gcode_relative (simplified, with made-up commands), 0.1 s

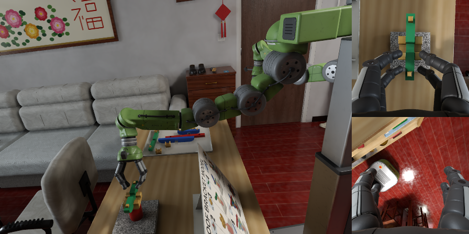R 635 41 249, 1 4 -100, 82 -58 -2, 126, tips 18 -74 147, 18 74 147, -18 74 147, -18 -74 147. L 8 814 153, -45 6 -89, 14 99 0, 31, tips 18 24 146, 18 -23 147, -18 -23 146, -18 23 146. Base. Camera -669 643 705, 91 -4 -40, -9 -99 -12

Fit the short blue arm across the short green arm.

T2 G91 G1 X0.0 Y-0.4 Z14.1 A0.0 B0.0 C0.0 S31.4
